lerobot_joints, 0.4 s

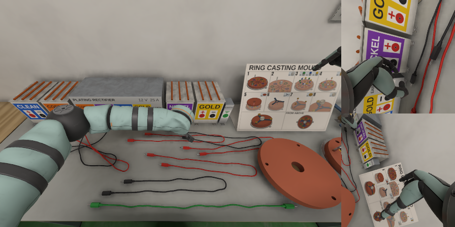R joints 112 110 -74 112 122 -86 28, 471 -410 343, 11 -27 -96, 93 36 0, 61, tips 13 -11 103, 13 89 104, 5 37 63. L joints 89 26 -80 92 70 -109 95, 562 8 50, 16 45 -88, -95 33 0, 15, tips 14 -20 91, 15 -58 92, 5 -36 63. Torso joints 188. Base. Head 0 34. Camera 184 -2 508, 70 0 -72, 0 -100 0
{"right_j1.pos": 112.0, "right_j2.pos": 110.5, "right_j3.pos": -73.7, "right_j4.pos": 111.5, "right_j5.pos": 121.8, "right_j6.pos": -86.5, "right_j7.pos": 27.8, "right_grip.pos": 75, "right_thumb_x.pos": 12.8, "right_thumb_y.pos": -10.6, "right_thumb_z.pos": 103.2, "right_index_x.pos": 13.0, "right_index_y.pos": 88.9, "right_index_z.pos": 103.9, "right_middle_x.pos": 5.0, "right_middle_y.pos": 36.8, "right_middle_z.pos": 62.5, "left_j1.pos": 89.5, "left_j2.pos": 26.0, "left_j3.pos": -80.3, "left_j4.pos": 92.0, "left_j5.pos": 70.5, "left_j6.pos": -108.6, "left_j7.pos": 94.8, "left_grip.pos": 18, "left_thumb_x.pos": 14.4, "left_thumb_y.pos": -20.0, "left_thumb_z.pos": 90.6, "left_index_x.pos": 14.5, "left_index_y.pos": -58.2, "left_index_z.pos": 91.5, "left_middle_x.pos": 5.2, "left_middle_y.pos": -36.5, "left_middle_z.pos": 62.6, "t1.pos": 188.2, "forward.pos": 0.0, "left.pos": 0.0, "turn_left.pos": 0.0, "pan.pos": 0.0, "tilt.pos": 34.4}

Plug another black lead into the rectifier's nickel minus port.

{"right_j1.pos": 112.0, "right_j2.pos": 110.5, "right_j3.pos": -73.7, "right_j4.pos": 111.5, "right_j5.pos": 121.8, "right_j6.pos": -86.4, "right_j7.pos": 27.8, "right_grip.pos": 75, "right_thumb_x.pos": 12.6, "right_thumb_y.pos": -10.3, "right_thumb_z.pos": 103.3, "right_index_x.pos": 13.4, "right_index_y.pos": 89.0, "right_index_z.pos": 104.2, "right_middle_x.pos": 4.8, "right_middle_y.pos": 36.4, "right_middle_z.pos": 63.2, "left_j1.pos": 89.0, "left_j2.pos": 25.8, "left_j3.pos": -80.6, "left_j4.pos": 91.6, "left_j5.pos": 69.8, "left_j6.pos": -108.3, "left_j7.pos": 94.8, "left_grip.pos": 18, "left_thumb_x.pos": 14.5, "left_thumb_y.pos": -19.7, "left_thumb_z.pos": 90.6, "left_index_x.pos": 14.6, "left_index_y.pos": -58.3, "left_index_z.pos": 91.5, "left_middle_x.pos": 5.1, "left_middle_y.pos": -36.2, "left_middle_z.pos": 62.4, "t1.pos": 188.1, "forward.pos": 0.0, "left.pos": -0.1, "turn_left.pos": 0.0, "pan.pos": 0.1, "tilt.pos": 34.4}
